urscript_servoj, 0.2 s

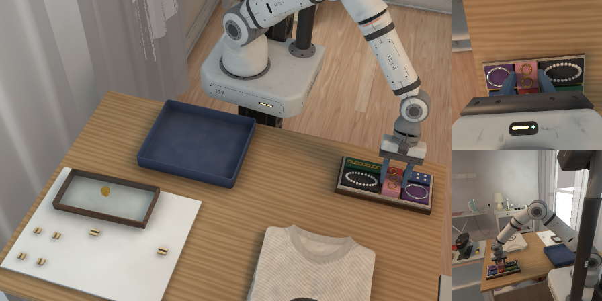R joints -68 41 96 -28 38 85, 343 539 64, 33 3 -94, 9 -100 0, 47. Torso joints 452. Base. Camera 1380 476 1248, -61 -25 -75, -38 92 0
servoj([-1.1943, 0.7152, 1.6727, -0.4971, 0.6575, 1.4843])
rq_move(147)
set_torso([0.452])
set_base([0.000, 0.000, 0.0000])

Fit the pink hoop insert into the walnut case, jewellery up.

servoj([-1.2052, 0.7186, 1.6856, -0.5532, 0.6464, 1.5438])
rq_move(160)
